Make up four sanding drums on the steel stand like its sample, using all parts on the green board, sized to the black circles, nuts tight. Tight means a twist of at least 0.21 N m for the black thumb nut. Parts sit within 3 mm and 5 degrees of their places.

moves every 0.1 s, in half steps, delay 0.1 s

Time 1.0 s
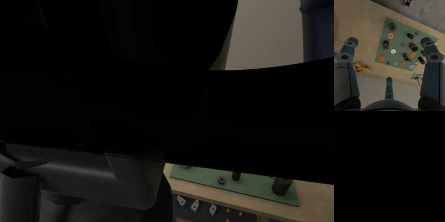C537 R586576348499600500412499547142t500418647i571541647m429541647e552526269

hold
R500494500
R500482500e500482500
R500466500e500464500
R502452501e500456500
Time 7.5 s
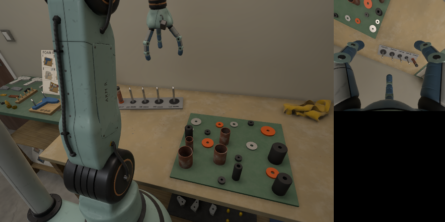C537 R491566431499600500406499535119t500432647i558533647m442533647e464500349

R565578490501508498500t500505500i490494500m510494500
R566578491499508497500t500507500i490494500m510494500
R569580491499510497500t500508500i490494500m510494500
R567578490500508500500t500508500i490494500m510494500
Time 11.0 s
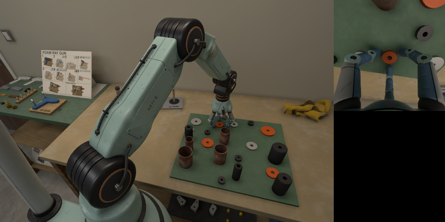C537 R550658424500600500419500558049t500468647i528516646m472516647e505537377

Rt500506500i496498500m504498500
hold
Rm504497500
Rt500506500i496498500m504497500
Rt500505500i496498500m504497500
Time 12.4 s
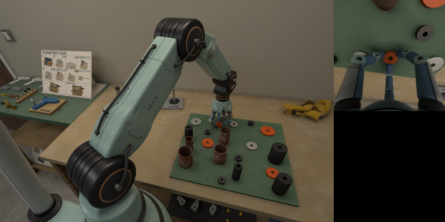C537 R550657424500600500419500558031t500479646i522513646m479512647e505537377

R500472500
R500454500
R498436499
R491418504
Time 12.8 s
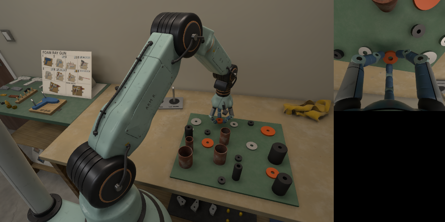C537 R550649424500600500419500558031t500479646i522513646m479512647e503533375

R478412513
R452432529
R423460545499498502500
R409480552
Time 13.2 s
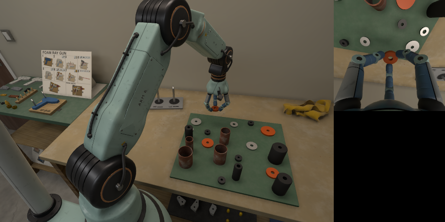C537 R542633428500600500419500558031t500479646i522513646m479512647e496524371

R408490554500498500500
R407494553
R407494553500498500500
R408494554501496503500
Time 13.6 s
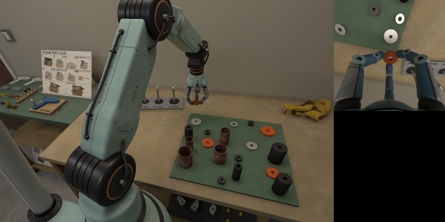C537 R521631439501600500418501557031t500479646i522513646m479512647e486522375

R408492554
R407494553500498500500
R407494553500498500500
R408494554
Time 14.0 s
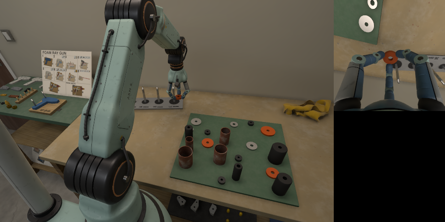C537 R500629451501600500417501555031t500479646i522513646m479512647e476522380

R407494553502498501500
R407494553
R408492551501498503500
R406494555
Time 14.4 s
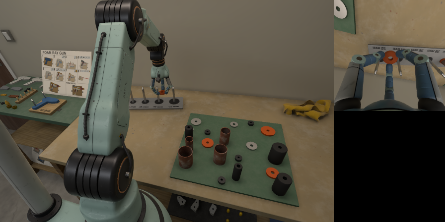C537 R480628462501600500416501554031t500479646i522513646m479512647e468525385

R407494556500498500500
R407494553500496500500
R407494553
R408494551502498501500
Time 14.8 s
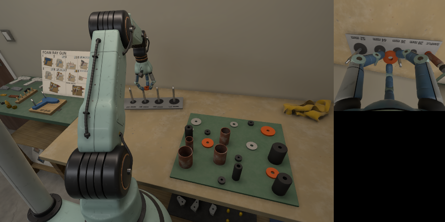C537 R459626474500600499415501553031t500479646i522513646m479512647e459531392

R409494552
R417494548
R428496541502498501500
R448496531
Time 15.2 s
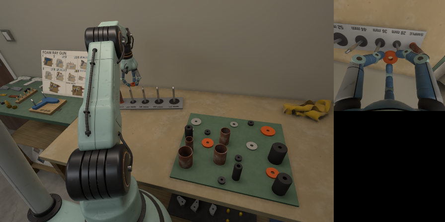C537 R439625484500600500414501552031t500479646i522513646m479512647e449542399

R467498520
R485500509
hold
hold
